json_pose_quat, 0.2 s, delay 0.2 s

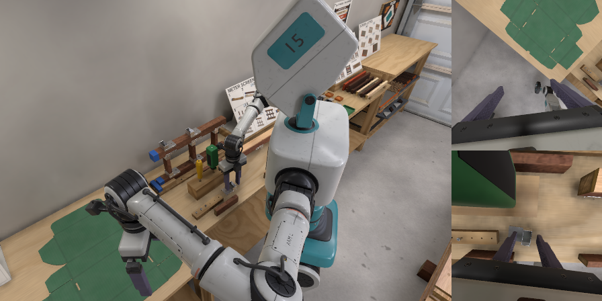R 332 -163 31, 0 0 -100, -57 -82 0, 53. L 346 455 383, 0 0 -100, 33 -94 0, 128. Base. Camera 63 718 1020, 25 -72 -64, -95 -32 -1
{"right": {"position": [0.332, -0.163, 0.031], "rotation": [0.000, 0.955, -0.297, 0.000], "gripper": 0.053}, "left": {"position": [0.346, 0.455, 0.383], "rotation": [0.001, -0.986, -0.169, -0.001], "gripper": 0.128}, "base": [0.000, 0.000, 0.000]}

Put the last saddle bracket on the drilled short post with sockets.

{"right": {"position": [0.332, -0.163, 0.030], "rotation": [0.000, 0.955, -0.298, 0.000], "gripper": 0.013}}
